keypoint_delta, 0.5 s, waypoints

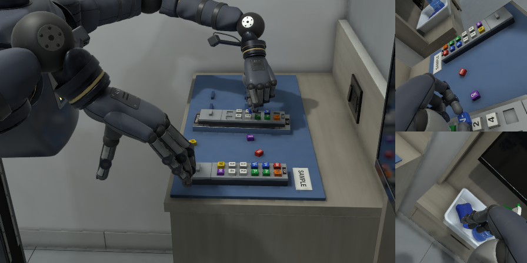R -86 382 612, 0 100 0, 100 0 0, 96, tips 15 -12 123, 21 106 124, 4 106 125, -13 107 122, -28 104 102. L 127 579 1211, 0 100 -3, -13 3 99, 5, tips 18 -32 107, 18 -59 108, 7 -44 65, -9 -41 57, -21 -41 52. Base. Camera 643, -1 47 89, 100 3 0

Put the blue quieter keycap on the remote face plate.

R501501501499500499499500499 L520514531506500493494500503t500496497i501508496m500500499r500500500l500500499 B500500500
